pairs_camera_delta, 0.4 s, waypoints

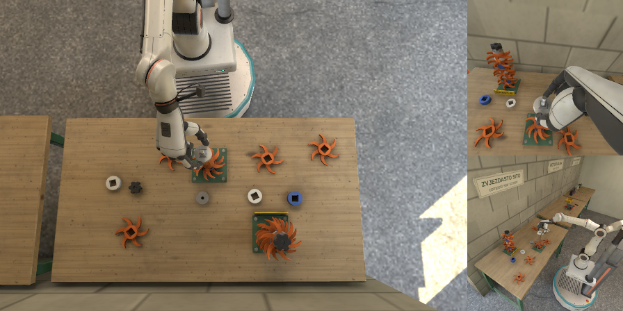R -101 -9 961, 45 28 85, -27 95 -16, 30, tips 20 32 176, 22 103 178, 9 64 89, -15 60 79, -31 60 72. Base. Camera 1214, 0 -17 -98

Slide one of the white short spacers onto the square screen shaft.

position x=+0 y=+14 z=+82 rotation rx=+0.0 ry=+0.0 rz=+0.1 grip=-15 thumb thumb_x=+4 thumb_y=+36 thumb_z=-10 index index_x=+5 index_y=-37 index_z=-11 middle middle_x=+0 middle_y=-1 middle_z=+0 ring ring_x=+0 ring_y=+0 ring_z=+0 little little_x=+1 little_y=+0 little_z=+0 | base forward=+0 left=+0 turn_left=+0.0
